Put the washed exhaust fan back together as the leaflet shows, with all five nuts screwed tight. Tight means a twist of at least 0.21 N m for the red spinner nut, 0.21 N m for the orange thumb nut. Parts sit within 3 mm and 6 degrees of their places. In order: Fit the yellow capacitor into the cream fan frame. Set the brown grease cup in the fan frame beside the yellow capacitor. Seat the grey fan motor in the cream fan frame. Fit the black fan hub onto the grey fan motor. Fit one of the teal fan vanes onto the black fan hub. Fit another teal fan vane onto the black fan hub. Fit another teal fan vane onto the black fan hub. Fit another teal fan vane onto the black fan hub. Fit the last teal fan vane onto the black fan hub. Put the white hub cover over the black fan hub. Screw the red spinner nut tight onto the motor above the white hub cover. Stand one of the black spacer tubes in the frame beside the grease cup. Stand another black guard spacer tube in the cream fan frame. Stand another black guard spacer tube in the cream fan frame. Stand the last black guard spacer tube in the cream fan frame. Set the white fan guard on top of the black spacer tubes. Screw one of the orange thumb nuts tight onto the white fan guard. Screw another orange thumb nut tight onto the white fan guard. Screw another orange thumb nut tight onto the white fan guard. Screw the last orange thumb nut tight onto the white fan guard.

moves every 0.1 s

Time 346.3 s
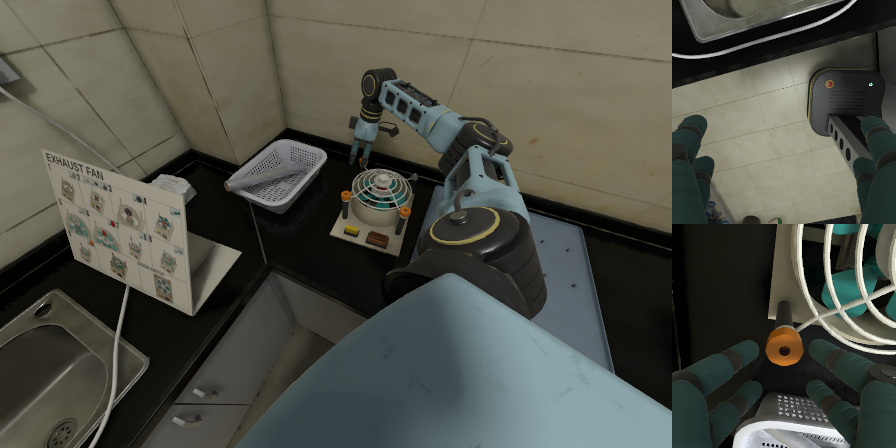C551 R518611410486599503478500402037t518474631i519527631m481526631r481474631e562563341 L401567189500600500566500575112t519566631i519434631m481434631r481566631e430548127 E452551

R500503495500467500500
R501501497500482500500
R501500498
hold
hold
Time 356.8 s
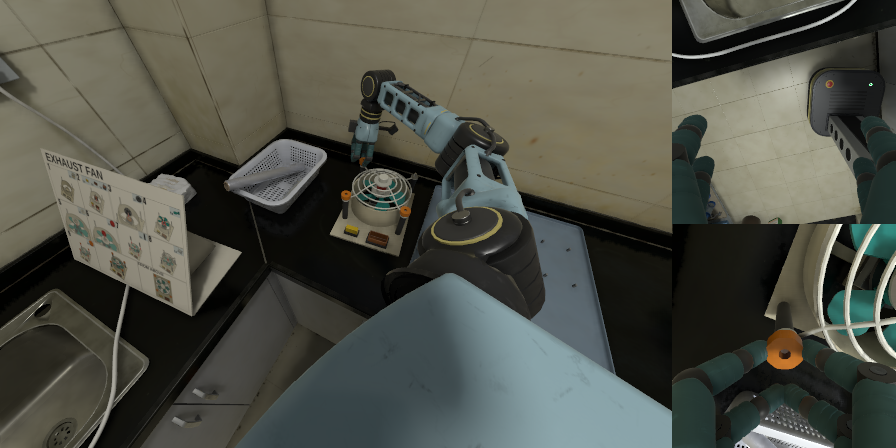C551 R518613408486599499500499400019t519483630i519518631m481505626r481495626e561563341 L401567189500600500566500575112t519566631i519434631m481434631r481566631e430548127 E452551

R501499505501547500500
R502499507501558500500m500477485
R504499508500563501500e504496499
R506499507500564501500
R507499506500565500500
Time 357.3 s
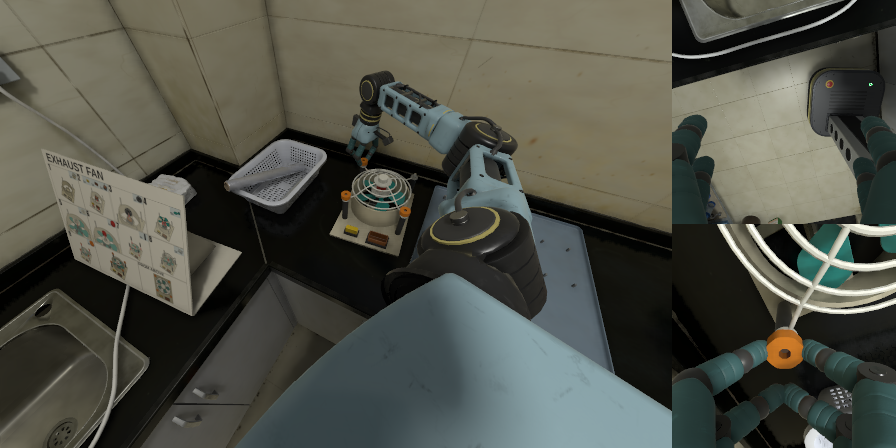C551 R519613412489599510429500429019t519483630i519518631m481505627r481495626e564562341 L401567189500600500566500575112t519566631i519434631m481434631r481566631e430548128 E452551

R508499504500565500500
R509499503500565500500
R509499501501565500500
R510499499501565500500
R509499498500565500500
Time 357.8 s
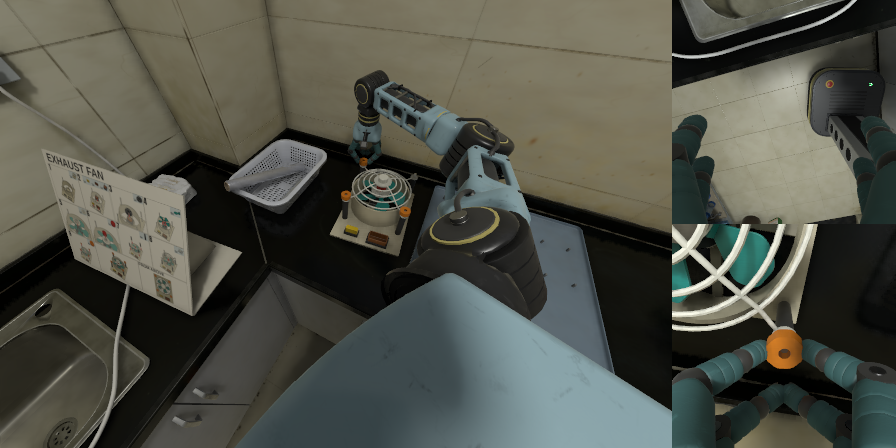C551 R523613413504599514404500529019t519483630i519518631m481505627r481495626e563562341 L401567189500600500566500575112t519566631i519434631m481434631r481566631e430548128 E452551

R509499496500565500500
R508499495500565500500
R507499493500565500500
R505499492500565500500e489502504
R504499491500566500500
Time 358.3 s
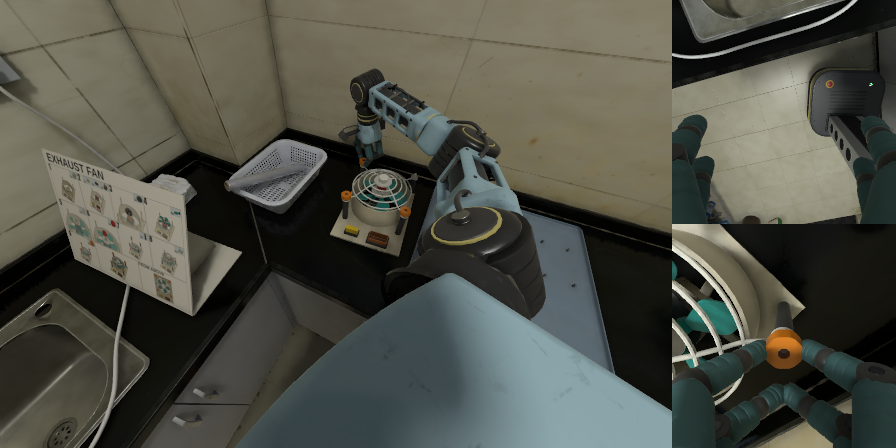C551 R526613410514599505471500596019t519483630i519518631m481505627r481495626e559564342 L401567189500600500566500575112t519566631i519434631m481434631r481566631e430548128 E452551

R502499491500566500500
R501499491499566500500
R499499491499565500500
R497499491499565500500
R495499492500565500500
